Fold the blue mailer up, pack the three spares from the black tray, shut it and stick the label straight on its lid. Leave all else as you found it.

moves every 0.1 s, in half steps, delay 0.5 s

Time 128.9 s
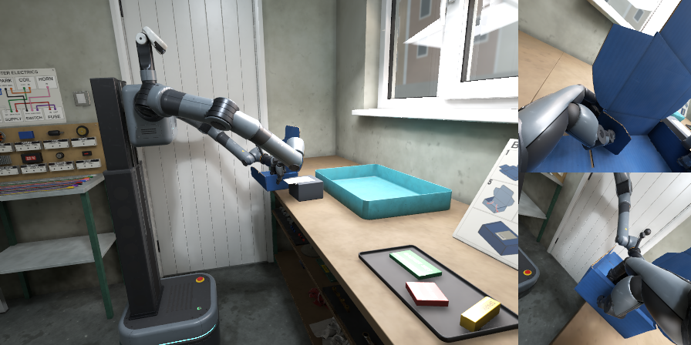C514 R513590564492598520458479588004t518540621i525561625m506559623r486544556e469509490 L527587620522537410403500476017t517471624i525436625m506438625r487460567e417529676

Lt503474488m500516492r500500497
Lt503477490i499515494m500514493r500500497
L505504502t503480491i499513495m500513494
Lt502485494i499508497m500508496r500500497
L505502502t501491497i500505499m500505498
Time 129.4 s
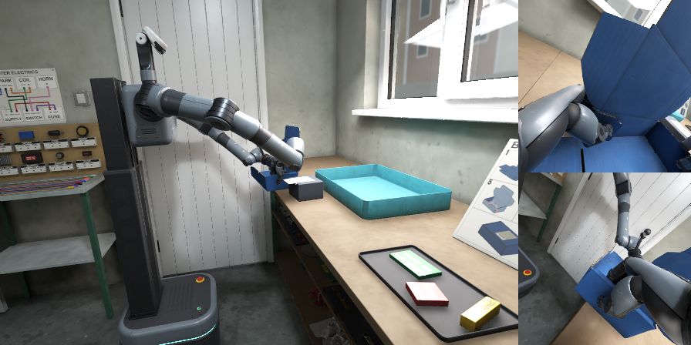C514 R513590564492598520458479588004t518540621i525561625m506559623r486544556e469509490 L528587619522537410403500476002t517460621i525441623m506442623r487460564e418530675

L502502506t500497499i500502499m500502499r500500501
L500504513t500500499i500500499m500500499
L494506530t500501500i500499500m500499500
L488504549t500501500i500498500m500498500
L482504562t500502500i500498500m500498500
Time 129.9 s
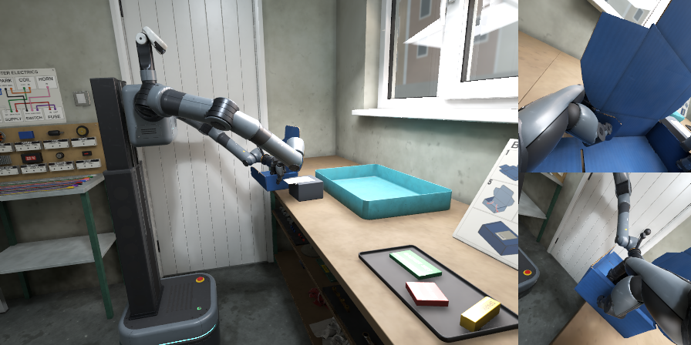C514 R513590564492598520458479588004t518540621i525561625m506559623r486544556e469509490 L528587619523537410403500476003t517461622i525441624m506442623r487460560e418529675

L479504573t500507500i501494500m500494500r500500501
L474506592t500515501i501486500m500487500r500500503
L468506605t500516502i501485501m500486501r500500503
L448504587t500512502i501491501r500500503
L428502553498500501500t500507501i500498501m500495501r500500502
